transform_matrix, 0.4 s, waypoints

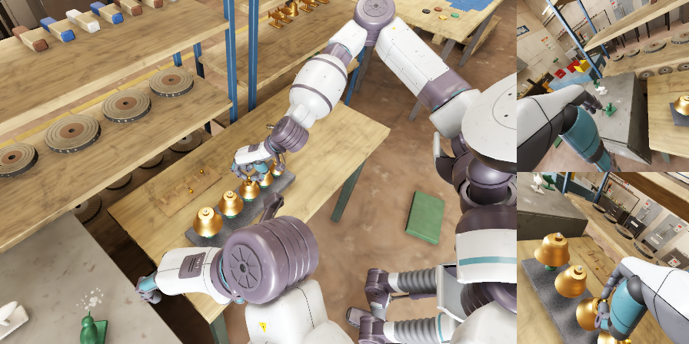R 683 -82 146, 0 1 -100, 100 5 1, 1, tips 24 41 134, 27 70 136, 9 55 92. L 593 398 437, 0 -1 -100, -97 -24 0, 119, tips 21 14 152, 30 -130 154, 6 -130 154. Base. Camera 445 544 992, 20 -61 -77, -94 -34 3
right matrix: -0.054 0.999 0.005 0.683 0.999 0.054 0.007 -0.082 0.007 0.005 -1.000 0.146; gripper: 0.001; thumb: 0.024 0.041 0.134; index: 0.027 0.070 0.136; middle: 0.009 0.055 0.092
left matrix: 0.244 -0.970 0.003 0.593 -0.970 -0.244 -0.007 0.398 0.008 -0.002 -1.000 0.437; gripper: 0.119; thumb: 0.021 0.014 0.152; index: 0.030 -0.130 0.154; middle: 0.006 -0.130 0.154
base: 0.000 0.000 0.000

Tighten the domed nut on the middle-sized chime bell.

right matrix: 0.579 0.816 0.001 0.681 0.815 -0.579 0.004 -0.083 0.003 -0.002 -1.000 0.145; gripper: 0.000; thumb: 0.025 0.050 0.129; index: 0.028 0.063 0.131; middle: 0.009 0.054 0.087
left matrix: 0.244 -0.970 0.003 0.593 -0.970 -0.244 -0.008 0.398 0.008 -0.001 -1.000 0.436
